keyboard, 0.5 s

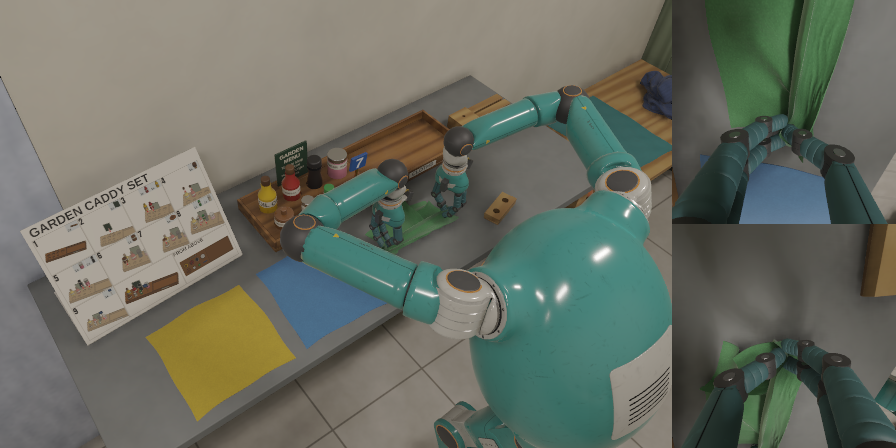R 289 1227 1159, 0 100 0, 78 0 -63, 0, tips 0 -6 146, 12 4 146, -12 5 148. L 123 1226 1047, 0 100 1, 68 1 -74, 0, tips 0 6 145, 12 -3 148, -12 -3 146. Base. Camera 2074, 0 74 67, 100 0 0

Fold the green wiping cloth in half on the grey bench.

R> d17 s25 e4 L> d17 r1 s25 e1
